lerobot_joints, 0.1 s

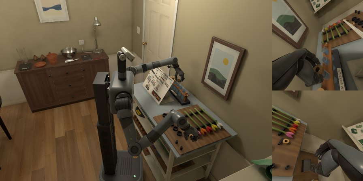R joints 11 35 0 125 30 -95 22, 535 -308 212, -2 0 -100, 100 1 -2, 25, tips 17 26 123, 25 67 125, 6 68 125, -13 40 67. L joints 31 67 -9 68 92 -77 -48, 600 522 191, 0 0 -100, -77 64 0, 30, tips 16 -24 123, 26 -71 125, 6 -70 124, -14 -43 56. Torso joints 733. Base. Camera 181 -1159 1186, -2 83 -56, 100 3 0
{"right_j1.pos": 11.4, "right_j2.pos": 34.8, "right_j3.pos": -0.1, "right_j4.pos": 125.5, "right_j5.pos": 29.8, "right_j6.pos": -95.3, "right_j7.pos": 22.0, "right_grip.pos": 26, "right_thumb_x.pos": 16.8, "right_thumb_y.pos": 25.7, "right_thumb_z.pos": 123.1, "right_index_x.pos": 25.3, "right_index_y.pos": 67.1, "right_index_z.pos": 124.9, "right_middle_x.pos": 5.6, "right_middle_y.pos": 67.6, "right_middle_z.pos": 124.7, "right_ring_x.pos": -13.1, "right_ring_y.pos": 40.5, "right_ring_z.pos": 66.9, "left_j1.pos": 30.9, "left_j2.pos": 66.9, "left_j3.pos": -9.0, "left_j4.pos": 68.0, "left_j5.pos": 92.0, "left_j6.pos": -77.3, "left_j7.pos": -47.8, "left_grip.pos": 31, "left_thumb_x.pos": 16.4, "left_thumb_y.pos": -24.2, "left_thumb_z.pos": 123.1, "left_index_x.pos": 25.7, "left_index_y.pos": -70.5, "left_index_z.pos": 124.7, "left_middle_x.pos": 5.6, "left_middle_y.pos": -70.2, "left_middle_z.pos": 124.2, "left_ring_x.pos": -13.5, "left_ring_y.pos": -42.6, "left_ring_z.pos": 56.0, "t1.pos": 732.8, "forward.pos": 0.0, "left.pos": 0.0, "turn_left.pos": 0.0}

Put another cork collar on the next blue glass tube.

{"right_j1.pos": 11.3, "right_j2.pos": 34.8, "right_j3.pos": -0.1, "right_j4.pos": 125.5, "right_j5.pos": 29.8, "right_j6.pos": -95.3, "right_j7.pos": 22.0, "right_grip.pos": 26, "right_thumb_x.pos": 16.9, "right_thumb_y.pos": 25.9, "right_thumb_z.pos": 123.2, "right_index_x.pos": 25.5, "right_index_y.pos": 67.1, "right_index_z.pos": 124.9, "right_middle_x.pos": 5.6, "right_middle_y.pos": 68.4, "right_middle_z.pos": 124.7, "right_ring_x.pos": -13.3, "right_ring_y.pos": 40.4, "right_ring_z.pos": 66.2, "left_j1.pos": 29.9, "left_j2.pos": 66.6, "left_j3.pos": -8.9, "left_j4.pos": 68.4, "left_j5.pos": 91.5, "left_j6.pos": -76.1, "left_j7.pos": -47.9, "left_grip.pos": 16, "left_thumb_x.pos": 17.8, "left_thumb_y.pos": -37.3, "left_thumb_z.pos": 120.4, "left_index_x.pos": 24.7, "left_index_y.pos": -63.3, "left_index_z.pos": 123.3, "left_middle_x.pos": 5.6, "left_middle_y.pos": -63.9, "left_middle_z.pos": 122.5, "left_ring_x.pos": -13.4, "left_ring_y.pos": -42.6, "left_ring_z.pos": 56.0, "t1.pos": 732.8, "forward.pos": 0.0, "left.pos": 0.0, "turn_left.pos": 0.0}
